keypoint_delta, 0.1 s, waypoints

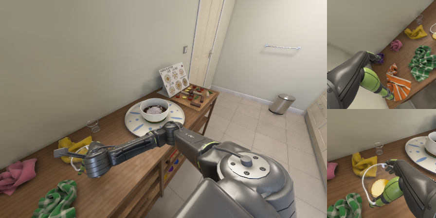R -344 476 255, -63 78 -7, -11 0 99, 96, tips 15 -9 124, 21 116 118, 3 107 125, -13 105 122, -28 101 104. L -508 146 -161, 0 100 0, 64 0 -77, 96, tips 15 12 123, 21 -106 124, 4 -106 125, -13 -107 122, -28 -104 102. Base. Head -40 37. Camera 614, 0 60 80, 100 0 0

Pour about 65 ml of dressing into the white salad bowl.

R538447548496499507499498495t502543502i499473508m502476500r501496501 L501500500500500501500500501 E503500
